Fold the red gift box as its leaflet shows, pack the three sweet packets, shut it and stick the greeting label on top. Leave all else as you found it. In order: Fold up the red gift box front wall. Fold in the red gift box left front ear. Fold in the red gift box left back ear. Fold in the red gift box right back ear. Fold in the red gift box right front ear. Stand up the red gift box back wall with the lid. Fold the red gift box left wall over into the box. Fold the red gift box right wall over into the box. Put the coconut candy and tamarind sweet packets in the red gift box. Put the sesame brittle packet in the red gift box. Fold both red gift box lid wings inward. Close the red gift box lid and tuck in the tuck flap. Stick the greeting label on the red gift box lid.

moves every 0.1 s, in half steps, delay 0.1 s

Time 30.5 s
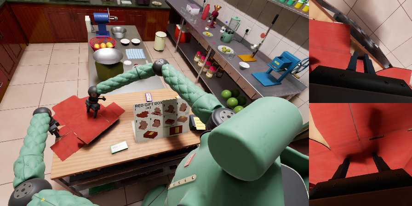C549 R409753423479594473579500439070e535649457 L366753374507600494427509568019e419664270

L508492507527494496500
L508492504520494489500
L509490505522492482500
L511484507527490476500
L517476512528492474500
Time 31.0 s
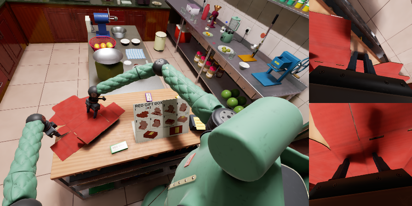C549 R409753423479594473579500439070e535649457 L367750376517596522421499562019e417670254

L523464522526498479500e507524502
L532464533516500487500
L539466545
L542476548
L540486550
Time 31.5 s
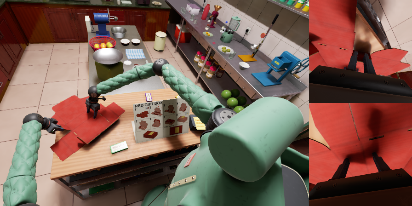C549 R409753423479594473579500439070e535649457 L374742384526590534420500560019e417672253

L539502548
L538516544e517512559
L534530539
L529536533
L520532522
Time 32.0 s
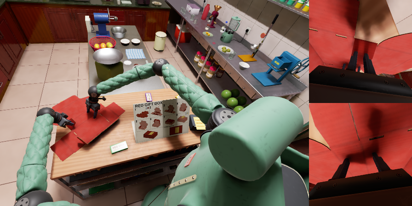C549 R409753423479594473579500439070e535649457 L383747397526591534420500560019e419673262

L513520513
L502500499
L494480489
L484462477
L477454465
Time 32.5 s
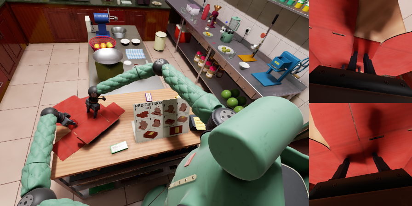C549 R409753423479594473579500439070e535649457 L385748399526590534420500560019e421675265

L469452458e489478486
L468454457
L474450465497502503500
L481446474495502504500
L490450488495500504500
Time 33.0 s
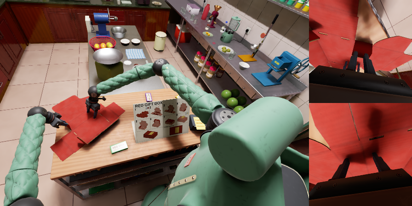C549 R409753423479594473579500439070e535649457 L377733388524591532421500561019e416667256

L498466494495500504500
L502482496497500503500
L500492497
hold
L500498497
L502498496500500500505
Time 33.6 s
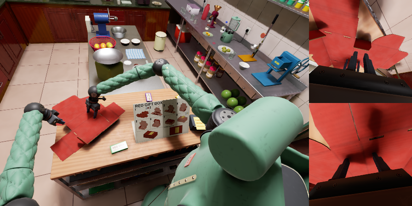C549 R409753423479594473579500439070e535649457 L376729388523593530420500561019e416664255

L512498493498500501500
L527498489497500503522e500496503
L553498480495500504500
L575498472494500505521
L589502467492500506500
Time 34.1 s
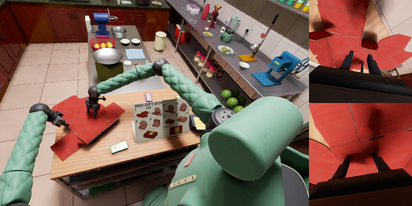C549 R409753423479594473579500439070e535649457 L385729385520594527420500561052e415662251

L596500463491500508521e496496473
L603500462489500506500e495488478
L602500464489500506523e497492487
L598506465489500506500e498494491
L589516467489500506500
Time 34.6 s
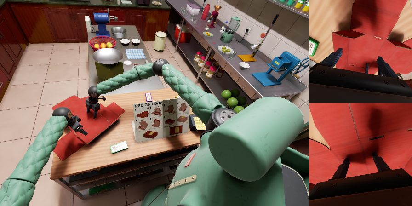C549 R409753423479594473579500439070e535649457 L414730376513597518420499560105e413659240

L564548477
L529574492
L495570507
L472546523500500500500e509522536
L460528530e508512545
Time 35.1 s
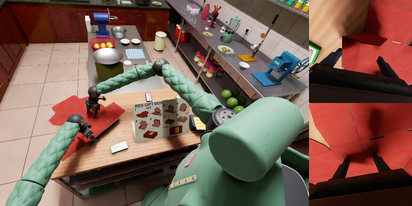C549 R409753423479594474579500439070e535649457 L421744375512598515420501560106e414665241

L457524532
L469530522
R504520492 L485532510
R503512495503498497500 L494530502
R507500499506498495496 L499528498
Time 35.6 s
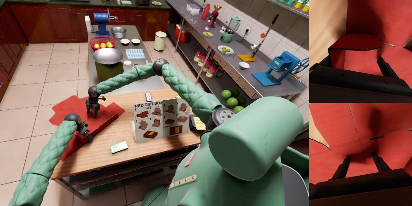C549 R409753423479594474579500439070e535649457 L413752380512598515420501560105e416668249

R514478514512498493500 L500524497
R522460534517500489479e482464494 L502528496
R535466559520504484500 L503528495
R547488577522508480483
R555504587525508480500e493482498
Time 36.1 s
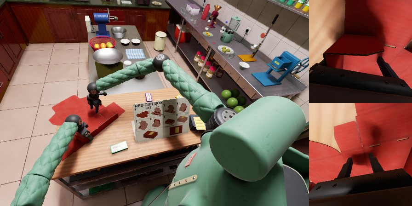C549 R415748432490599487578500438039e534640458 L412754381510598517420498560105e416670249

R552504586525508480486e489480496
R549504579523508481500
R543506566522508482500
R526516538
R509524514505502496500
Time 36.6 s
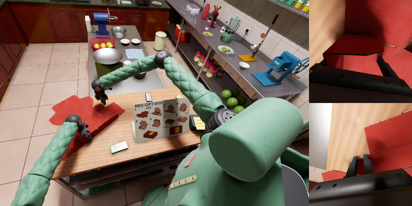C549 R427750454505600508573502432019e536635459 L412754381510598516420498560105e416670249

R503524500
R500514497
R500506497
hold
hold
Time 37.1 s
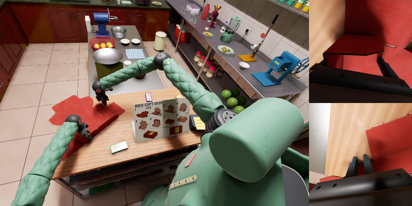C549 R427754455506599509573501432019e535637458 L412754381510598516420498560105e416670249

R500500497
R497496497
R491496489e477506488
R489496483500502500500e469504484
R491496486e480508488
R497496490 Le508520519
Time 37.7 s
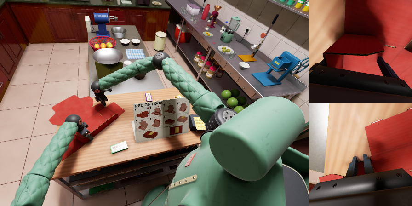C549 R426754453507599509572501431018e533636457 L412754381510598516420498560105e416670249

R497494490496500495500
R497492493490500490500
R497494490484502487500
R498492488482502484500
R498490488482500484500
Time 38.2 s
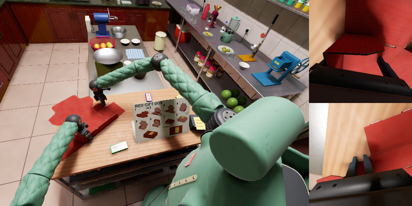C549 R426753453515599502572491431018e530638455 L412754381509598516420498560105e416669249

R497492490484496487500
R494494489488488492500
R494496489493482498500
R495496491495478504500
R498496494495476509500
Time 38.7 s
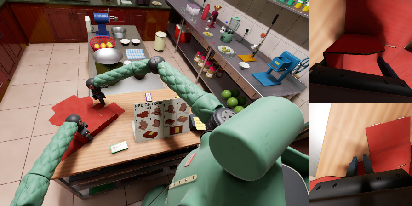C549 R425753453524597496577478440019e526642453 L412754381509598516420498559105e416669249

R497496493496484521500
R495496491498494532500e536500522
R494492489497500538500e551502528
R493490488493506536500e553516527
R494494487489506527500e538524518
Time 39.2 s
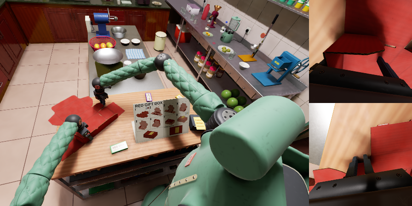C549 R425752453501600495584497446019e537640459 L412754381509598516419498559105e416669249

R497492487485506517500e520524509
R497488487477508516500e526534510
R495484484468510521500e539540513
R492476478469506522500
R482464468474502521500
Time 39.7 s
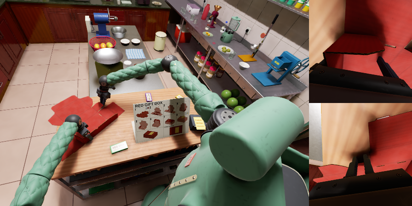C549 R424749451481595476579500439019e549645465 L412754381509598516419498559105e416670249

R470462457484500513500
R464466452
R459474446
R460486448e450500479
R461500449e444506476
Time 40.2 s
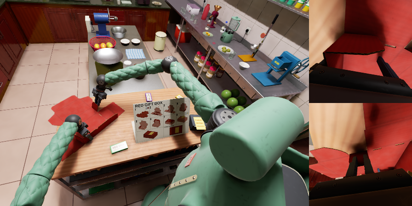C549 R415742439475591467579500439019e549647465 L412754381509598517419498559105e416670249

R461514452e442518473
R468532457e447530473
R471538461e453534474
R481532474e461532477
R489520483e476524483
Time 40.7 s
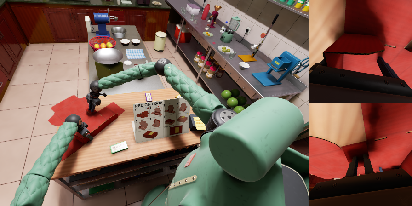C549 R407749428474591467579500439019e538649459 L412754381509598516419498559105e416670249

R499500496e488512492
R507480505e499502498
R518460519e513490507
R527452530e519484510
R532454536
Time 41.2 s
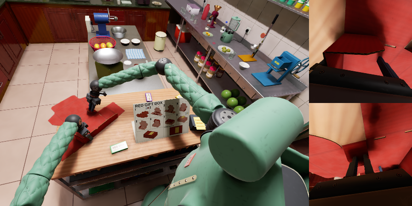C549 R408745430474591467579501439019e539648460 L412754381509598516419498559105e416670249

R532454539
R528452531503500497500
R518444522505500496500
R510450510506500495500
R504464502505500496500e485482494 Le508524519
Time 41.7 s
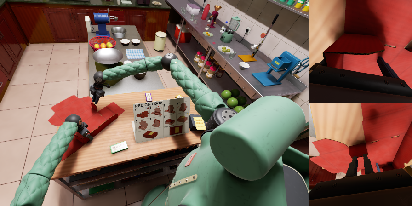C549 R415732439475592470579501439019e548641464 L412754381509598516419498559105e416669249

R502482499
hold
hold
hold
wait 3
R497498497
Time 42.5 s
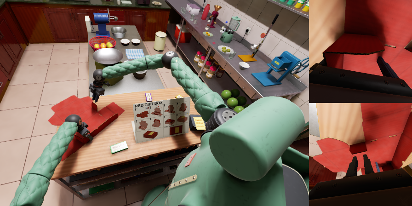C549 R415729439477593471579501439019e548638465 L412754381509598516419498559105e416669249

hold
hold
hold
R508498494503492500500
R518498488505484503497
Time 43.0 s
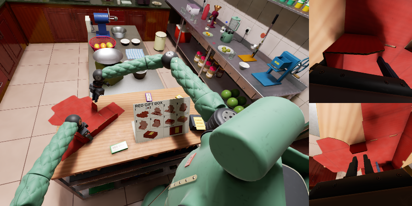C549 R415729439477593471580501440019e548638465 L412754381509598516419498559105e416669249

R532498479508472507500
R546498471510458510500
R558500463513446510497e522504508
R565500460514440511494e532500510
R566500457516438513500e532500510
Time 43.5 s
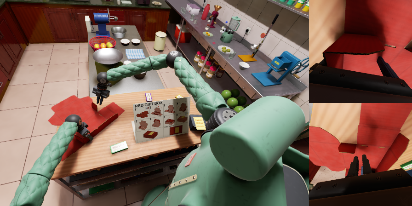C549 R426729432480594472595512473009e555638467 L412754381509598516420498559105e416669249

R567502459517438512500
R564498458517438512500
R566500457516438513500
R564500458514440511500e532500508
R564500458514438511491e525496505
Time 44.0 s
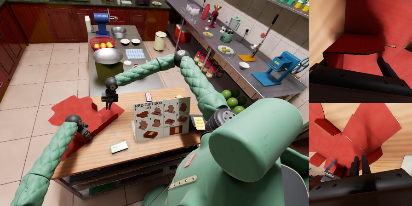C549 R445730422483595476591525533009e568637471 L412754381509598516420498559105e416670249

R561502461516440513500e525500505
R559510462514442511500e524506504
R545524473512456508500
R529544482507472505500
R512562493
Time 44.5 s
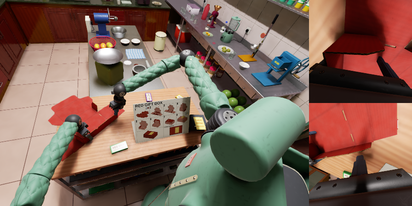C549 R460734414483597480561526575000e576636473 L412754381509598516420498559105e416669249

R497566503500498500500
R476550522e467522494
R455524537e454508491
R436504529e440510487
R428498510e429512483
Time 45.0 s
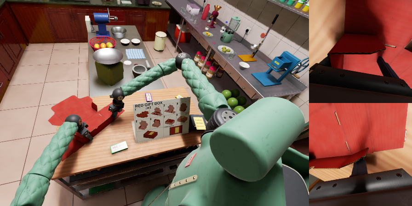C549 R454747419484597479559526576000e571642472 L412754381509598516420498559106e416670249

R430498480
R440496458
R459496440
R477496431501500502500e446504482
R495498443
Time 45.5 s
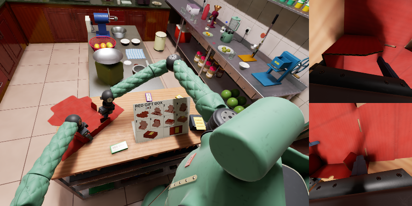C549 R439747410484597480559526576000e555644467 L412754381509598516420498560106e416669249

R503496462
R506498482
hold
hold
hold
R498496507
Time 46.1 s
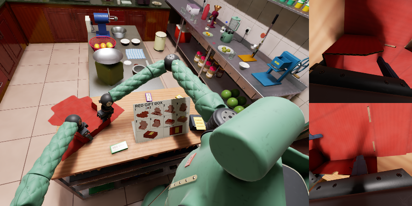C549 R439747403484597480559526576000e552643466 L412754381509598516420498560105e416669249

R495492519500498500500
R496484539
R500474557500498500500
R512462560e526484510
R523452548e529480510
